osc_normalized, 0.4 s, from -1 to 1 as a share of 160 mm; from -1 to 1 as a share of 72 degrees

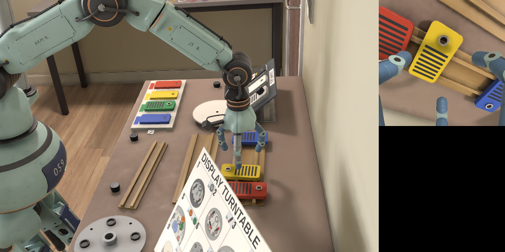R 612 30 75, 0 1 -100, 8 100 1, 89, tips 0 -53 147, 45 26 147, -45 26 147. Base. Camera 659 -982 803, -15 84 -53, 99 12 -10

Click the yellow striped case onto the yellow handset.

[-0.001, -0.003, -0.171, 0.000, 0.000, 0.000, -0.26, 0.000, 0.000, 0.000, 0.000, 0.000, 0.000, 0.000, 0.000, 0.000, 0.000, 0.000, 0.000]
